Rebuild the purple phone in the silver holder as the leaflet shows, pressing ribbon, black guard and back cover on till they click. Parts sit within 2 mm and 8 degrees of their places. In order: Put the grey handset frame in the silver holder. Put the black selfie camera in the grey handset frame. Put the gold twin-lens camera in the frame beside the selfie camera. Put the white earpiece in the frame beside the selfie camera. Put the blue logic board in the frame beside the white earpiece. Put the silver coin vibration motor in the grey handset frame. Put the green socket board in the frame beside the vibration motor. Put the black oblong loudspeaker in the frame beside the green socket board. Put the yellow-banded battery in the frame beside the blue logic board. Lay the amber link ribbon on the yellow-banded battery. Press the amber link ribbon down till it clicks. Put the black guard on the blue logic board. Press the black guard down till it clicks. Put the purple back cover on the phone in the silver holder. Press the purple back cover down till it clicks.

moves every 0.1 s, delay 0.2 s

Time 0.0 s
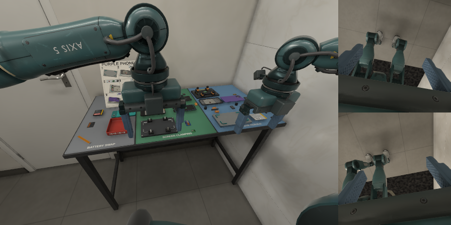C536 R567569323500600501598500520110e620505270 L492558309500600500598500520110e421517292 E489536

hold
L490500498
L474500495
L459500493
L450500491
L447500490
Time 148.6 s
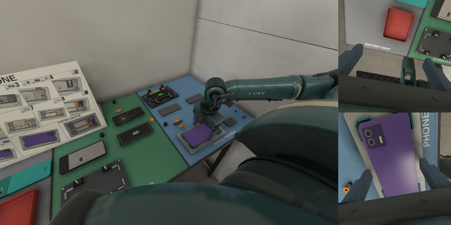C545 R538613335500600500552500415085e608543313 L389554255500600500585500553110e375529189 E468545

R500500500500500500464
hold
hold
hold
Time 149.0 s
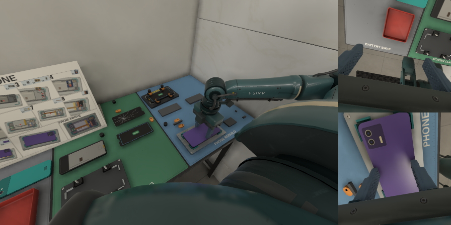C545 R538613335500600500552500415053e608543313 L389554255500600500585500553110e375529189 E468545

hold
R500501500
R500503500
R500504500
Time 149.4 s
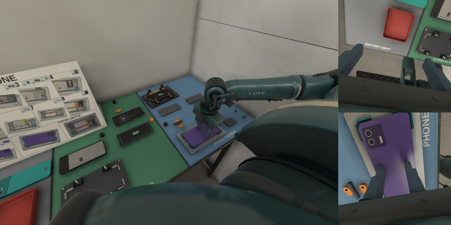C545 R537613335500600500552500415035e608543313 L389554255500600500585500553110e375529189 E468545

R500505500
R500506500
R500508500
R500509500
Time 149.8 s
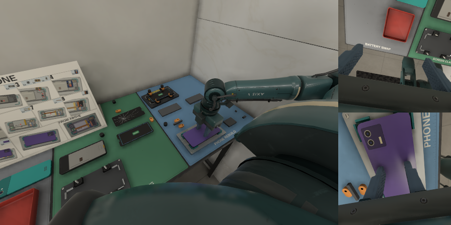C544 R538614335500600501552501415035e608543314 L389554255500600500585500553110e375529189 E468545

R500510500
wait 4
R500512500
R500513500
R500513500
hold
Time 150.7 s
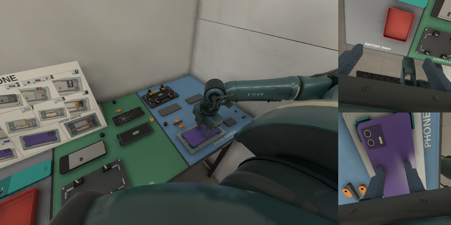C544 R538614336500600501552501415035e608543314 L389555255500600500585500553110e375529189 E468545

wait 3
R500505500
R500498500
R500488500
R500478500500500500540
R500467500500500500540
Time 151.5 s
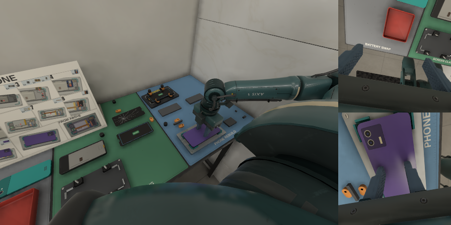C545 R538614335500600500552500415035e608543313 L389554255500600500585500553110e375529189 E468545

R500460500500500500540
R500459500500500500535
R500462500
R500469500
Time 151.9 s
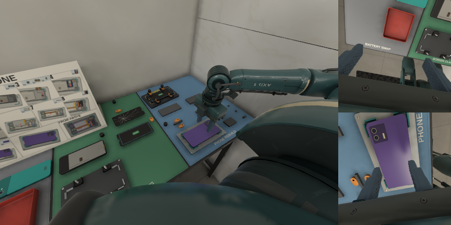C545 R538601335500600500552500415054e609540312 L389554255500600500585500553110e375529189 E468545

R500477500
R500488500
hold
hold
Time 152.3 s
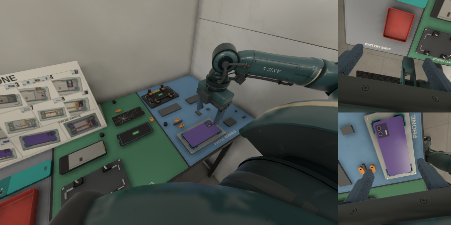C545 R538587335500600500552500415080e609539312 L389554255500600500585500553110e375529189 E468545

hold
hold
hold
R499501500
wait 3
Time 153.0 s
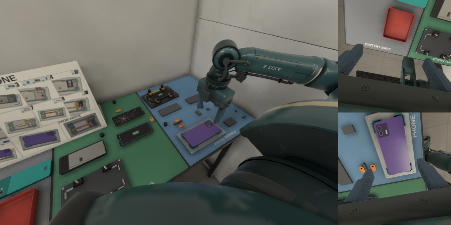C545 R537586335500600500552500415080e609539312 L389554255500600500585500553110e375529189 E468545

hold
hold
hold
hold
